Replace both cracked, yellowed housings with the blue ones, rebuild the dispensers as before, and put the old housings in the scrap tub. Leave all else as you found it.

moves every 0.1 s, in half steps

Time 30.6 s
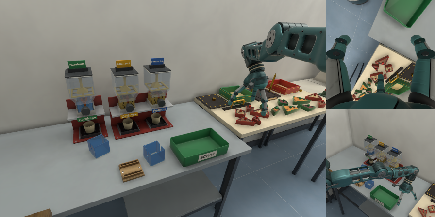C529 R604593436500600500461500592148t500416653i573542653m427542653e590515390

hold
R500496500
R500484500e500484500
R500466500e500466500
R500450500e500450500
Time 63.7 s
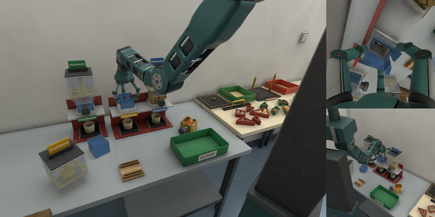C529 R455601459501600502540501408080t500457652i544525652m456525652e505550392

Rt500488501i506503500m494503500
Rt500488501i503502500m497502500
Rt500491500i499500500m501500500
R500498500t500495500i501500500m499500500
R500482500i502501500
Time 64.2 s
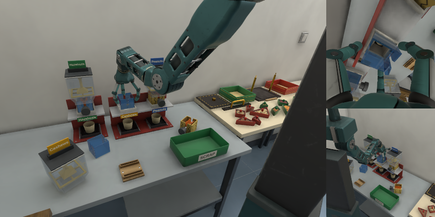C529 R455601459501600502540501408095t500442652i548527652m452528652e505550392

R500460500i503502500m497502500
R503430503500502500500t500494500i507504500m493504500
R507408505499506498500t500489500i511506500m489507500
R515396509499510498500t500484500i514508500m486508500
R522394511500514500500t500484500i516509500m484509500
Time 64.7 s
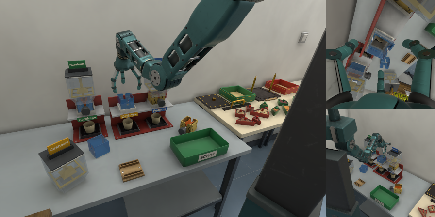C529 R457583460501600502537501407120t500431653i559534653m441534653e503547395

R531394516500518500500t500488501i514508500m486508500
R539398520497520500500t500490500
R551406526497524500500t500495500
R563414531499526498500
R576432537499530498500
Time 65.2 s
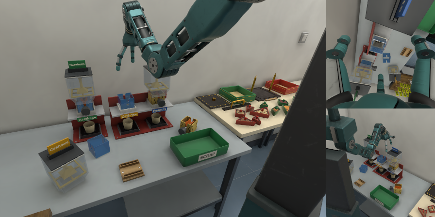C529 R468558466501600501518501402148t500416653i573542653m427542653e502540405

R585448542498532501500
R592466544498532501500
R589478541499528498500
R573486534499522498500
R549490522499516498500
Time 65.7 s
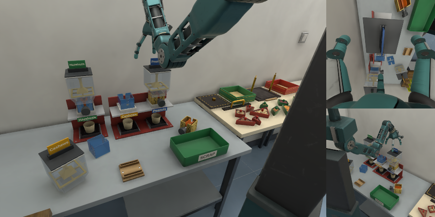C529 R490549476500600500493500400148t500416653i573542653m427542653e510535414

R524494511
hold
hold
hold
hold
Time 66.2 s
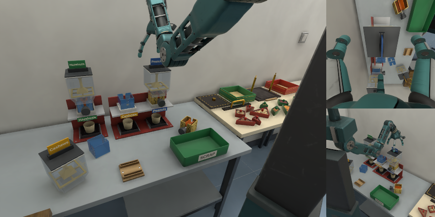C529 R493548477501600499489499401148t500416653i573542653m427542653e511534415

hold
hold
R504514499501502502500
R506528498
R506546498
R503556500501500502500
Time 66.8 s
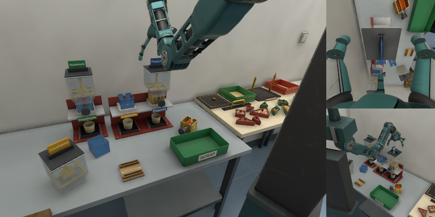C529 R494553477500600500488500401148t500416653i573542653m427542653e512537413

R500562500
R500562500t500503500i498499500m502499500
R500558500t500505500i496498500m504497500
R500552500t500505500i496498500
R500540500t500504500i496498500m504498500
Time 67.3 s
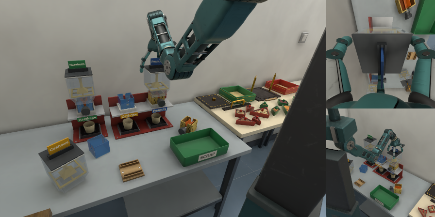C529 R494568477500600500488500401143t500421653i569540653m431540653e515544407

R500530500t500502501i496498501m503498501
R500514500t500509502i487493503m513493503
Rt500499500i499499500m501499500
Rt500506501i490494502m510494502
R498502501t500513502i481489503m518490502
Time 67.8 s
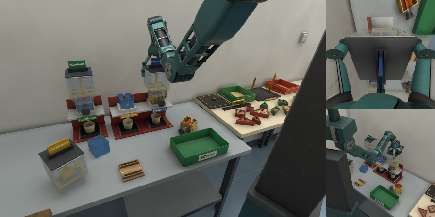C529 R494572477500600500488500401130t500425654i564537654m438536654e516545406

Rt500521502i474485502m525485501
R500500500i475485502
R500492500t500520500i471483499m519489498
R500480500i471483500
R500470500t500519501i473484500
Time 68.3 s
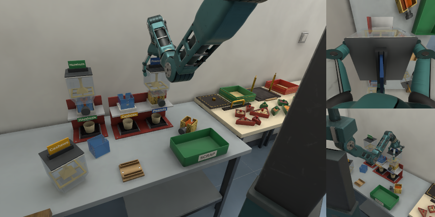C529 R494571477500600500488500401117t500430653i561535654m447530655e515545406

R500466500
R500472500
hold
hold
hold
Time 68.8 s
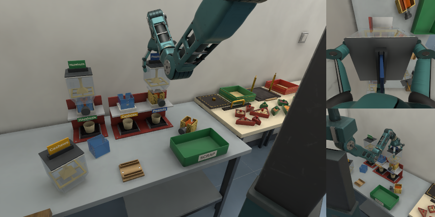C529 R494566477500600500488500401118t500430653i561535654m447530655e515543408

R512490503500504500500
R531480506500508500500i473483500
R558478515500514500500i473483500
R581486525500520500500i473483501
R595502529498524501500i473483501m519490499
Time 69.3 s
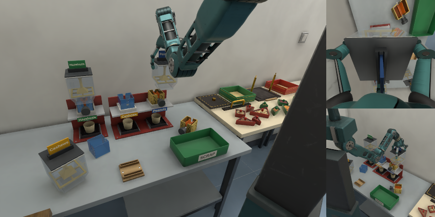C529 R507564481500600500477500403117t500430653i561535653m447530655e519542411

R598518529497524500500i474483501m519490499
R592540526499524498500i474483501m519490499
R586556524500522500500i474482501m519490499
R573570518500520500500i474482501m519490499
R566578519500518500500i474482501m519490499
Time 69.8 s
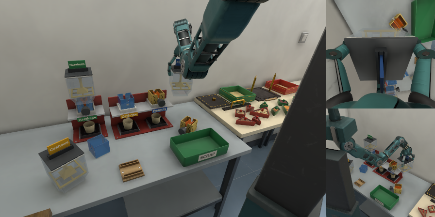C529 R529577487499600499458498409117t500430653i561535653m447530655e530544412

R558586515500518500500i474482501m519490499
R552588514502516499500i474482501m519490499
R546594512502514499500i474482501m519490499
R540596512502512499500i474482501m519490499
R535598508500510500500i474482501m519490499
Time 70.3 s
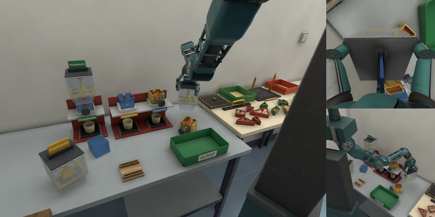C529 R541602491499600498447498415117t500430653i561535653m447530655e535545411

R529596507500508500500t501519502i474482501m519490499
R522588505502506499500t501519502i474482501m519490499
R512574506502504499500t501519502i474481501m519490499
R505554503t501519502i474481501m519491499
R501534502t501514502i481486502m514493500
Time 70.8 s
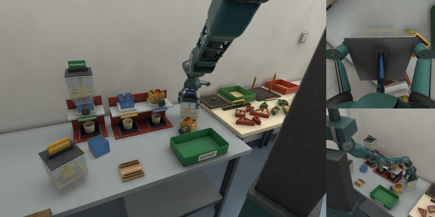C529 R546621492499600498443498418118t500430653i561535653m447530655e537539417

R499516498t500505501i493495501m505498500
R499506498t500499500i500500501m499500500
Rt500499500i501500500m499501500
Rt500499500i501501500m498501500
Rt500499500
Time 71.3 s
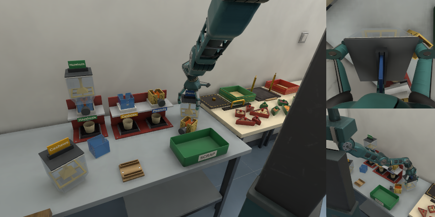C529 R546622492499600499443499418124t500427653i565537653m445532655e537538418

Rt500494500i504502501m494504500
Rt500493500i505503501m491505499
Ri505503500m491505498
Rt500498499i503502499m493504498
Ri501500499
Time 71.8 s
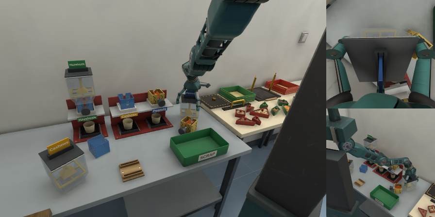C529 R546623492499600498443498418141t500420652i571541653m435537653e537538418

Rt500501500i499499500m497502499
Rt500502500i498499500
Ri497498500
hold
R500496500t500497501i502501500m496502500
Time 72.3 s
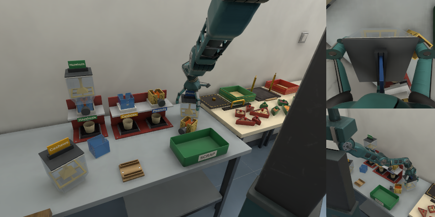C529 R546623492499600498443498418139t500422652i567539653m433539653e537538418

R500482500t500494501i505503500m494504500
R500462500i505503500
R499444498t500497500
R492432496t500505500i497498500m503498500
R474430490500494500500t500511500i492495500m508495500
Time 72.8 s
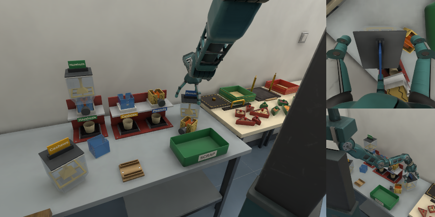C529 R545610492499600499444499417146t500419653i571541653m429541653e537543413

R452430485500488500500t500512500i490494500m510494500
R430432477500482500500t500509499i491495499m509495499
R416432475500478500500t500506499i491495499m509495499
R408440474500474500500t500504500i490494500m509495500
R403452475500472500500t500505500i495497500m504497500
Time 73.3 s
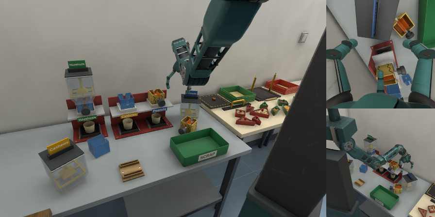C529 R525593486500600500460500408114t500432653i555532652m444532652e530548406

R398468472500472500500t500506500i495497500m505497500
R392480471500470500500t500502500i498499500m502499500
R394490470500472500500t500502500i490494500m510494500
R401494472500474500500t500499500i499499500m501499500
R423498477500480500500t500502500m501499500
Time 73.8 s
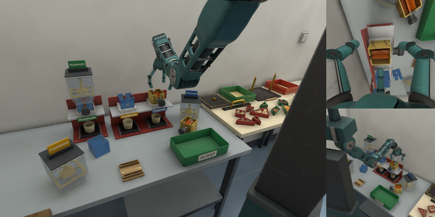C529 R499590478501600500484500401102t500436653i549528652m450529652e520550402

R446498484500486500500t500504500m497502500
R474500493498492501500
Rt500502500
R500500500
hold
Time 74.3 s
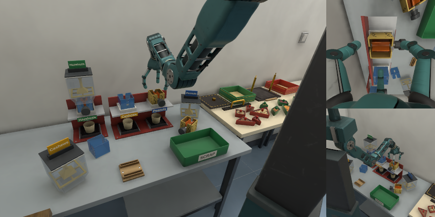C529 R494589477500600500489500401103t500440653i552530652m448530653e517549401

hold
R500500500
hold
hold
R501512502
R501528502503498500500t500503500i497498500m502499500
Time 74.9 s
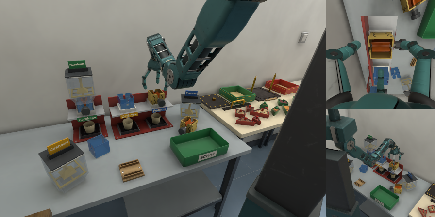C529 R494591477500600500489500401103t500440653i552530652m448530652e518549401

R500542500t500505500i495497500m504498500
R500546500
R500538500t500503500m504498500
R500528500
R500516500t500501500
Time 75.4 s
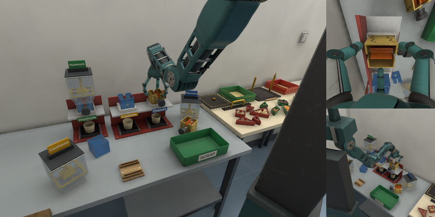C529 R494600477500600501489501401093t500445653i547527652m453527652e518551399

Rt500499500i497498500m503498500
Rt500505500i491495500m509495500
Rt500504500i498499500m502499500
Rt500509500m505497500
Rt500511500m504497500
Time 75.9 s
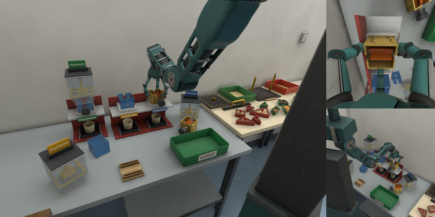C529 R494601477500600501489501401082t500451653i544526652m458524653e519551399

Rt500506500
Rt500498500m504497500
Rt500503499i496497500
Rt500510498i488493499m510494498
Rt500517497i481489497m517490495
R500498500t500517496i480488496m518489494
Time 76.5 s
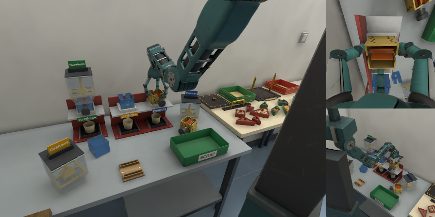C529 R494601477500600501489501401076t500455652i544526652m463521652e518551399

R500490500t500516497m517490495
R500480500
R500472500
R500468500
R500478500
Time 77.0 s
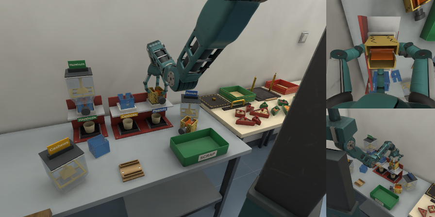C529 R494596477500600501489501401075t500455652i544525652m464521652e518551400

R500490500
hold
hold
R499494483
R500488464
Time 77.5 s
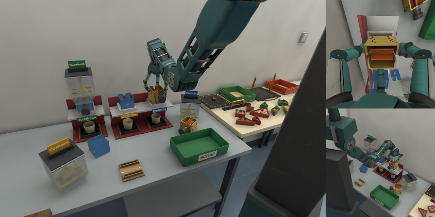C529 R494594475500600501489501401075t500455652i544525652m464521652e518551399

R500488436500502500500
R501492415
R501498399499502498500
R503504395499504498500
R501518396497506500500
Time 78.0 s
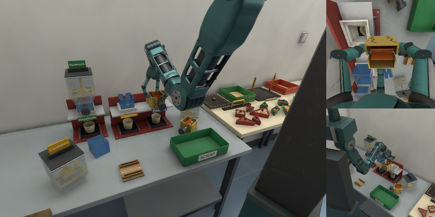C529 R494593455500600501487501401075t500455652i544525652m464521652e522560383

R501536402497506500500
R496560418496504498500
R489580435497504497500
R481592451499504498500i480489496m517492496
R477596459500504500500i480489496m517492496
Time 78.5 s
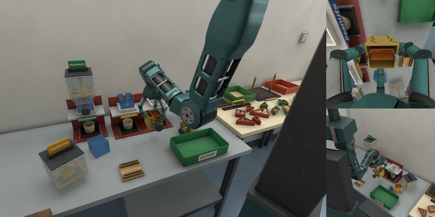C529 R492612434501600500483500402075t500455652i544525652m464521652e528565367

R476596463i480489496m517492496
R476594463500500500500i480489496m517492496
R479584468499498498500i480489496m517492496
R486570476i480489496m517492496
R492550486i480489496m517492495
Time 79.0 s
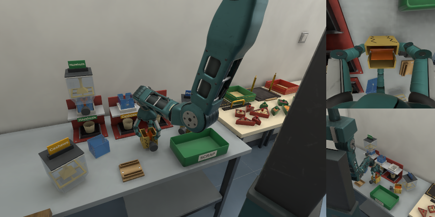C529 R487634426502600499483500401075t500455652i544525652m464521652e529566363

R498536494t500512498i484492498m513494497
R500518500t500504499i495497499m504498499
Rt500499500i501500500m499500500
Rt500498500m498501500
Rt500498500i501501500m498501500
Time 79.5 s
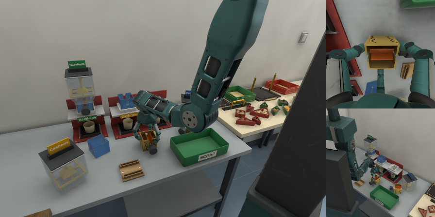C529 R486637426502600500483500401079t500453652i546527652m463521652e528566364

Rt500498500i502501500m498501500
R500500500t500494500i505503500m494504500
Rt500494500i505503500m492505500
Ri502501500
Ri499499500
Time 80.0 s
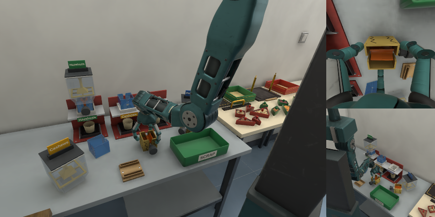C529 R486637426502600499483500401092t500447652i550529652m455526652e528566364

Ri497498500
Ri496498500
hold
hold
R500480500t500496500i502501500m496502500
